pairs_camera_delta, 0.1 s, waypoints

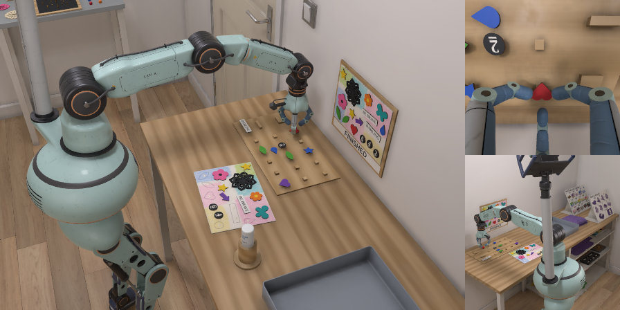R 224 -102 1869, 1 76 65, 16 -65 75, 34, tips 0 -25 133, 21 12 132, -22 13 133. Base. Camera 1968, -1 -76 -65

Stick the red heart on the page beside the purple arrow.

position x=+1 y=+12 z=+8 rotation rx=+0.0 ry=+0.0 rz=+0.0 grip=+1 thumb thumb_x=+0 thumb_y=+0 thumb_z=+0 index index_x=+0 index_y=+0 index_z=+0 middle middle_x=+0 middle_y=+0 middle_z=+0 | base forward=-1 left=+0 turn_left=+0.0
